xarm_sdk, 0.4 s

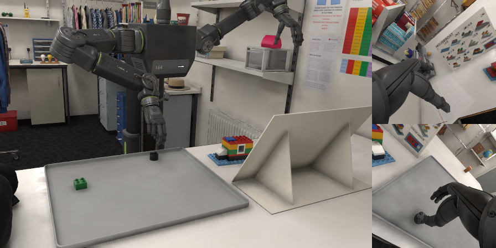R 418 -242 83, 0 0 -100, 98 -20 0, 42, tips 13 12 104, 20 66 106, 5 67 105, -8 34 55, -18 33 50. L 498 297 425, 0 0 -100, -100 0 0, 81, tips 13 10 103, 18 -89 104, 3 -89 105, -11 -90 102, -24 -88 86. Base. Camera 1326 -808 471, -76 58 -29, 59 81 5
right.set_servo_cartesian([417.7, -241.8, 83.4, 179.8, -0.3, 78.6])
right.set_gripper_position(444)
right.move_thumb(12.8, 11.8, 104.2)
right.move_index(20.0, 66.4, 105.6)
right.move_middle(5.0, 66.6, 105.5)
right.move_ring(-8.3, 33.8, 55.4)
right.move_little(-18.1, 32.8, 49.7)
left.set_servo_cartesian([498.1, 297.1, 424.8, -179.9, 0.0, -89.9])
left.set_gripper_position(850)
left.move_thumb(12.6, 10.3, 103.3)
left.move_index(17.8, -89.0, 104.3)
left.move_middle(3.3, -89.5, 105.3)
left.move_ring(-10.6, -90.1, 102.1)
left.move_little(-23.7, -87.9, 85.8)
base.move(0.0, 0.0, 0.0)

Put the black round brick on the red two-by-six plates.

right.set_servo_cartesian([406.3, -248.2, 49.1, 180.3, 0.1, 79.0])
right.set_gripper_position(449)
right.move_thumb(12.5, 11.0, 104.3)
right.move_index(20.0, 66.5, 105.2)
right.move_middle(5.0, 66.1, 105.0)
right.move_ring(-8.3, 33.8, 55.5)
right.move_little(-17.9, 32.8, 49.7)
left.set_servo_cartesian([499.1, 298.1, 424.0, -180.0, -0.1, -89.9])
